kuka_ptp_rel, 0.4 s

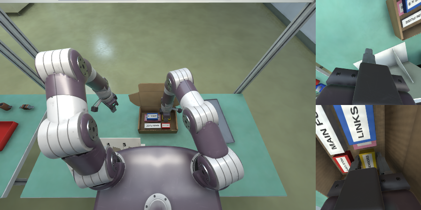R joints -20 71 4 94 -3 11 -68, 438 -57 19, 1 -1 -100, 100 1 1, 49. L joints 13 19 37 99 -1 27 -51, 399 270 202, -2 1 -100, -63 -77 1, 0. Torso joints 879. Base. Head 0 58. Camera 12 1 880, 53 0 -85, 0 -100 0

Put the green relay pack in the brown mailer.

R: PTP_REL {A1 0.21, A2 -0.62, A3 0.07, A4 0.55, A5 0.01, A6 0.01, A7 -0.21}
